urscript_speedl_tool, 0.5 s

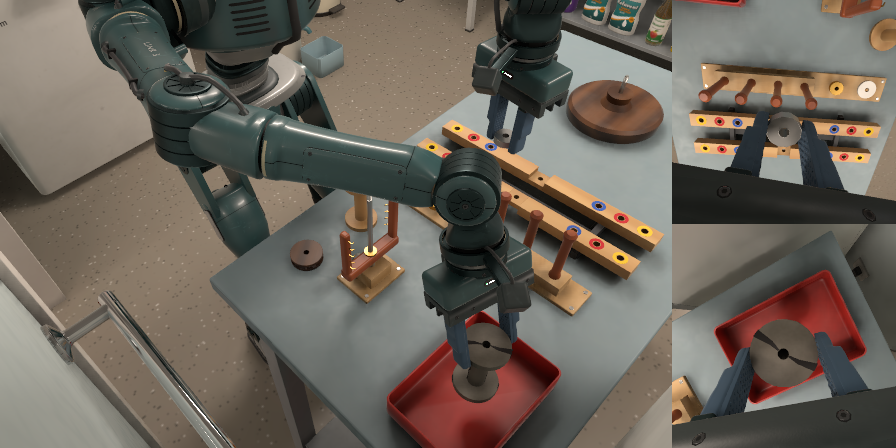R 139 579 314, 16 94 -30, -88 1 -47, 56. L 199 487 570, 0 100 0, -57 0 82, 29. Base. Camera 736, -4 75 66, 100 6 0

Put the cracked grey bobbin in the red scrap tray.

speedl(in_tool([-0.028, 0.002, 0.080, 0.00, 0.00, 0.00]), a=5) # right
rq_move(163) # right
speedl(in_tool([0.000, 0.000, 0.000, 0.00, 0.00, 0.00]), a=5) # left
rq_move(221) # left
set_base([0.000, 0.000, 0.000])
